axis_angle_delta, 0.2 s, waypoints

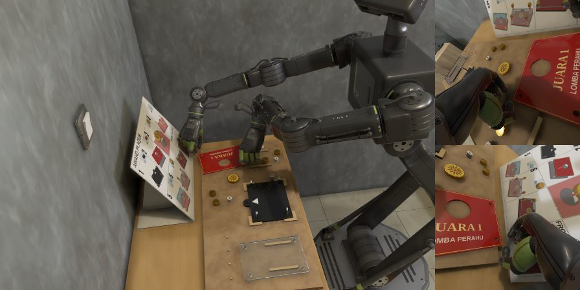R 674 -170 30, 2 2 -100, 45 89 3, 10, tips 17 29 106, 18 65 107, 6 43 74, -10 40 66, -22 39 59. L 477 -68 29, 1 1 -100, -59 -80 -1, 9, tips 18 -29 106, 18 -64 108, 6 -43 74, -10 -40 66, -21 -39 60. Base. Camera 554 1105 992, 2 -80 -59, -99 6 -11

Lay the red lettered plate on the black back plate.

right position: -0.1 0.0 -0.3; gripper: 1.0; thumb: 0.0 0.0 0.0; index: -0.1 0.0 0.0; middle: 0.0 0.0 0.0; ring: 0.0 0.0 0.0; little: 0.0 0.0 0.0
left position: 0.0 0.0 -0.4; rotation: 0.11 0.11 0.99 0.5; gripper: 1.0; thumb: 0.0 0.0 0.0; index: 0.0 0.0 0.0; middle: 0.0 0.0 0.0; ring: 0.0 0.0 0.0; little: 0.0 0.0 0.0
base: 0.0 0.0 0.0
